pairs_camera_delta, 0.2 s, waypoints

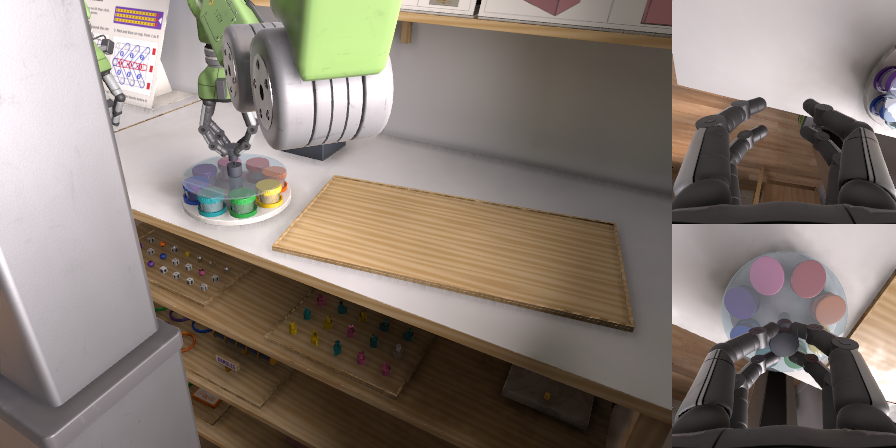R -192 -145 945, -1 86 51, 100 0 3, 10, tips 19 -13 145, 18 13 145, -18 13 145, -18 -12 145. L -465 -201 988, -1 86 51, 96 16 -25, 40, tips 18 28 147, 18 -28 147, -18 -28 146, -18 28 147. Base. Camera 1277, 1 -86 -52

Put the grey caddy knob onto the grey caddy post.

R: position x=+1 y=+2 z=+1 grip=-10 thumb thumb_x=-1 thumb_y=+8 thumb_z=-3 index index_x=+1 index_y=-13 index_z=-5 middle middle_x=+1 middle_y=-11 middle_z=-4 ring ring_x=+1 ring_y=+13 ring_z=-6 | L: position x=+0 y=+0 z=+0 grip=+1 thumb thumb_x=+0 thumb_y=+0 thumb_z=+0 index index_x=+0 index_y=+0 index_z=+0 middle middle_x=+0 middle_y=+0 middle_z=+0 ring ring_x=+0 ring_y=+1 ring_z=+0 | base forward=+0 left=+0 turn_left=+0.0
